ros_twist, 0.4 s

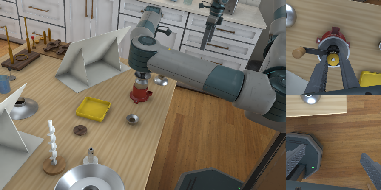R 419 -369 258, 0 0 -100, 0 -100 0, 128. L 624 -23 187, 0 0 -100, -49 87 0, 25. Base. Camera 218 970 791, 29 -76 -59, -88 -45 14

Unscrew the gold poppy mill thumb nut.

right_twist: {linear: {x: 0.000, y: 0.000, z: 0.000}, angular: {x: 0.00, y: 0.00, z: 0.00}}
right_gripper: {position: 0.128}
left_twist: {linear: {x: 0.001, y: 0.000, z: 0.001}, angular: {x: 0.00, y: 0.00, z: 2.04}}
left_gripper: {position: 0.015}
cmd_vel: {linear: {x: 0.000, y: 0.000}, angular: {z: 0.000}}
